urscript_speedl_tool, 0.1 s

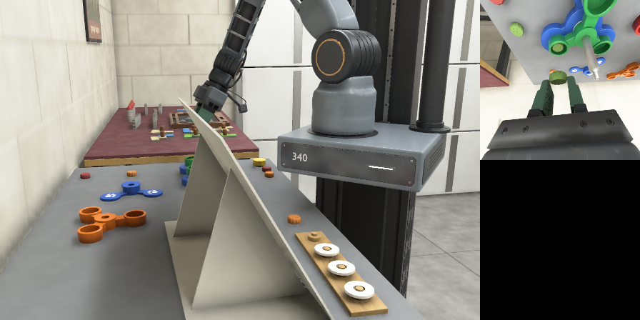R -121 207 1256, -47 86 -19, 40 1 -92, 27. Base. Camera 360, 0 25 97, 100 1 0

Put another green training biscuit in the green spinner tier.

speedl(in_tool([0.133, 0.188, 0.026, -0.11, 0.01, -0.14]), a=5)
rq_move(188)
set_base([0.000, 0.000, 0.00])
